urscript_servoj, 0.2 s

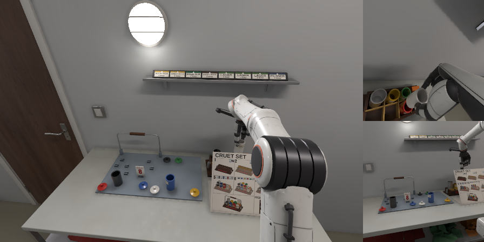R joints 4 29 75 -44 58 32, 783 -114 247, -4 -3 -100, 78 -62 -1, 27, tips 21 33 176, 22 100 178, 9 64 89, -14 60 80, -31 60 72. Torso joints 572. Base. Camera 33 164 785, 87 7 -49, 8 -100 0
servoj([0.0665, 0.5075, 1.3067, -0.7714, 1.0106, 0.5581])
rq_move(204)
set_thumb([0.021, 0.033, 0.176])
set_index([0.022, 0.100, 0.178])
set_middle([0.009, 0.064, 0.089])
set_ring([-0.014, 0.060, 0.080])
set_little([-0.031, 0.060, 0.072])
set_torso([0.572])
set_base([0.000, 0.000, 0.0000])

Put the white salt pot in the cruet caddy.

servoj([0.1093, 0.5380, 1.2844, -0.8224, 1.0477, 0.6171])
rq_move(232)
set_thumb([0.022, 0.049, 0.173])
set_index([0.024, 0.084, 0.175])
set_ring([-0.015, 0.061, 0.079])
set_base([0.000, 0.000, 0.0001])
